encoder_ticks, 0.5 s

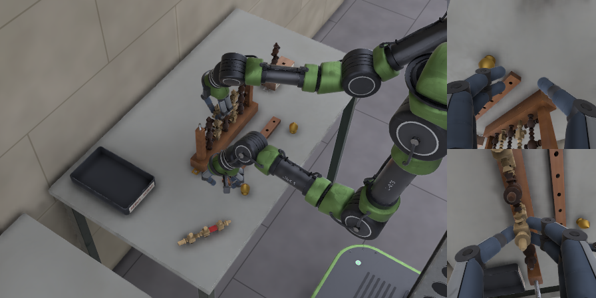R joints -27 40 52 -25 -61 -139, 693 50 171, -2 -1 -100, -99 14 2, 11, tips 0 -14 144, 12 14 145, -12 13 145. L joints -2 2 94 -18 -58 -133, 560 208 86, 12 -17 -98, 82 58 0, 44, tips 0 31 146, 12 -30 147, -12 -30 146. Torso joints 742. Base. Camera 9 1022 1481, 35 -52 -78, -83 -56 0
1736,2502,2645,1762,1349,468,11,0,-14,144,12,14,145,-12,13,145,2022,2068,3115,1839,1390,530,44,0,31,146,12,-30,147,-12,-30,146,742,0,0,2048

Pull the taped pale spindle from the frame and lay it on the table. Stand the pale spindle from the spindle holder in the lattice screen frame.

1736,2503,2606,1755,1381,486,0,0,11,131,12,-10,133,-12,-9,134,2021,2069,3114,1839,1389,530,43,0,31,145,12,-30,147,-12,-30,146,742,0,0,2048
